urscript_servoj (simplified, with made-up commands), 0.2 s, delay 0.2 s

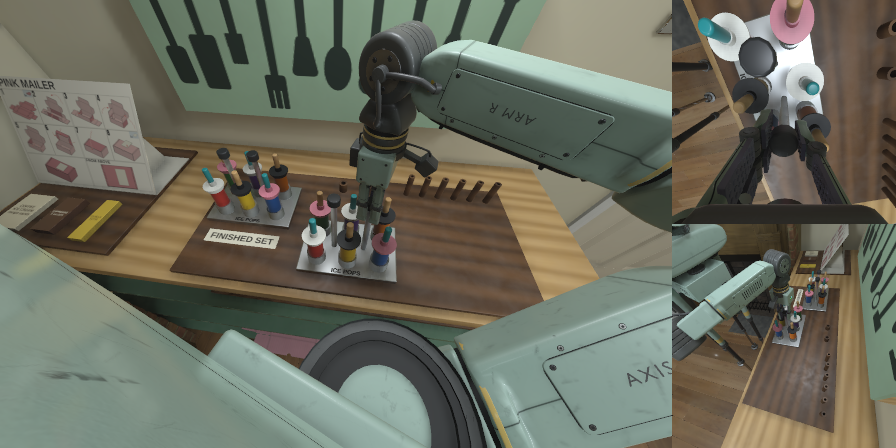R joints 55 115 -63 127 -54 94 166, 526 102 179, 0 0 -100, 100 6 0, 25. Torso joints 612. Base. Head 26 52. Camera 224 33 514, 55 27 -79, 44 -90 0
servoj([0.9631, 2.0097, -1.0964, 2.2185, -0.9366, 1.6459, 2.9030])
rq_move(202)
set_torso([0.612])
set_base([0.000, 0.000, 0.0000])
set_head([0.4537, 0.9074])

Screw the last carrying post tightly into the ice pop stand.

servoj([0.8725, 1.8638, -1.0407, 2.2158, -1.0077, 1.7890, 2.2640])
rq_move(180)
